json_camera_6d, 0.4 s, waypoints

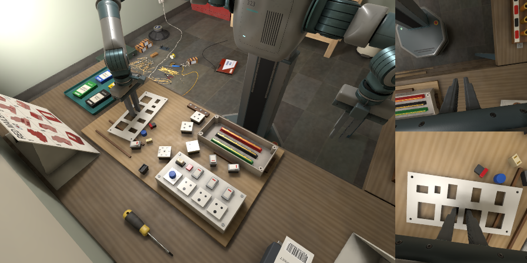R -279 -91 961, 2 62 78, -45 70 -55, 26. L 445 13 684, 3 62 79, 79 47 -39, 14. Base. Camera 727, -3 -61 -79
{"right": {"position": [-0.279, -0.091, 0.961], "rotation": [0.892, 0.341, -0.296, -0.451, 0.703, -0.550], "gripper": 0.026}, "left": {"position": [0.445, 0.013, 0.684], "rotation": [0.612, -0.634, 0.473, 0.790, 0.468, -0.395], "gripper": 0.014}, "base": [0.000, 0.000, 0.000]}

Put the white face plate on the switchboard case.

{"right": {"position": [-0.278, -0.089, 0.962], "rotation": [0.892, 0.342, -0.294, -0.451, 0.701, -0.552], "gripper": 0.000}, "left": {"position": [0.445, 0.013, 0.684], "rotation": [0.612, -0.634, 0.473, 0.790, 0.468, -0.395], "gripper": 0.014}, "base": [0.000, 0.000, 0.000]}
